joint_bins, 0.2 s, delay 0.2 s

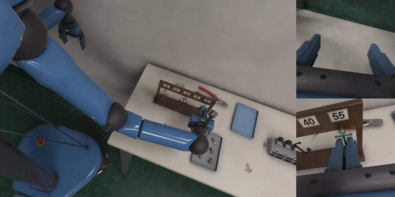R joints 85 26 60 65 -81 91, 325 -736 101, 90 -6 -42, -6 -100 0, 8. L joints -29 21 87 0 -108 29, 499 -18 73, 0 0 -100, 0 100 0, 94. Torso joints 695. Base. Camera -180 -559 898, 51 8 -85, 30 -95 10

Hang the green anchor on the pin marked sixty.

128 128 128 128 128 128 0 128 128 128 128 128 128 255 128 128 128 128
